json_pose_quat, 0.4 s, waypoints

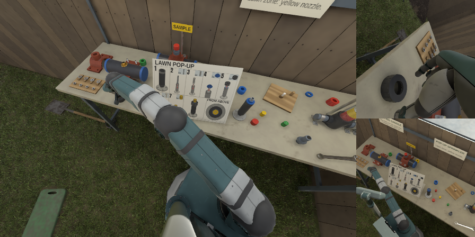R 235 779 58, 38 11 -92, -27 96 1, 52, tips 15 1 125, 15 92 125, 6 43 74. Base. Camera -5 207 658, 41 25 -88, 53 -85 0
{"arm": {"position": [0.235, 0.779, 0.058], "rotation": [0.201, -0.132, 0.970, 0.030], "gripper": 0.052, "thumb": [0.015, 0.001, 0.125], "index": [0.015, 0.092, 0.125], "middle": [0.006, 0.043, 0.074]}, "base": [0.000, 0.000, 0.000]}

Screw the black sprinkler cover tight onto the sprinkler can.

{"arm": {"position": [0.232, 0.784, 0.022], "rotation": [0.200, -0.137, 0.970, 0.030], "gripper": 0.043, "thumb": [0.015, 0.007, 0.125], "index": [0.015, 0.082, 0.125], "middle": [0.006, 0.044, 0.074]}}
